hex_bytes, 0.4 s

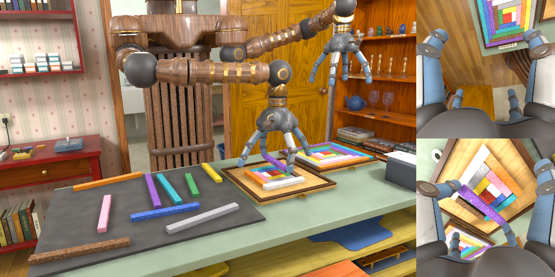R 211 347 928, -1 100 0, -31 -1 95, 140, tips 0 -82 179, 127 0 171, 0 78 179, -127 0 171. L 533 121 1233, 0 100 0, -59 0 -81, 195, tips 0 110 179, 110 0 179, 0 -110 179, -110 0 179. Camera 418, -1 27 96, 100 4 0

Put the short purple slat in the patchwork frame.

57478387D8048007835C0800800800800800800800800800800800800800800800800800800000800800800800800800800800800800800800
